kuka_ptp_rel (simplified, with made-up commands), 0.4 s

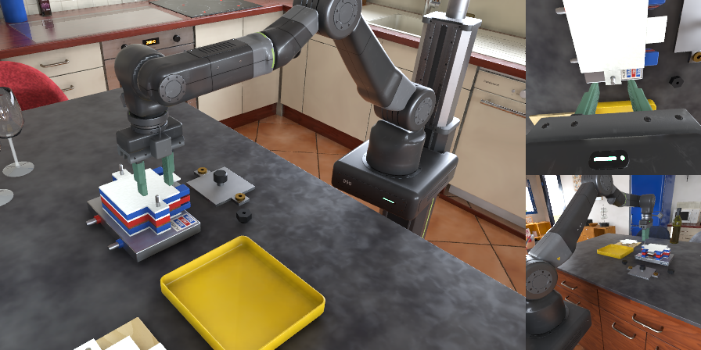R joints 11 57 37 0 86 87, 726 -190 139, 0 0 -100, -99 13 0, 46. Torso joints 529. Base. Camera 1164 431 628, -66 -54 -53, -65 76 4

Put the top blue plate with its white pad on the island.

PTP_REL {A1 -0.07, A2 1.39, A3 3.97, A4 -0.27, A5 -5.93, A6 0.22}
